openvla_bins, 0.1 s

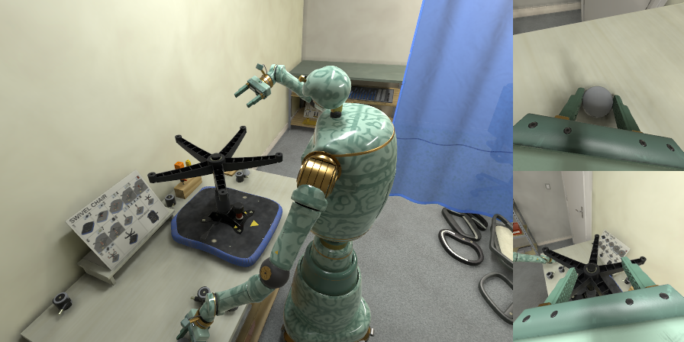R -60 -322 1259, -76 63 -19, -63 -62 47, 81. L -271 634 1020, -60 79 16, -45 -49 75, 51. Base. Camera 1745, -5 -82 -57

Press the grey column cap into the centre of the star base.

128 128 128 128 128 128 188 128 125 126 128 128 128 96 128 128 128
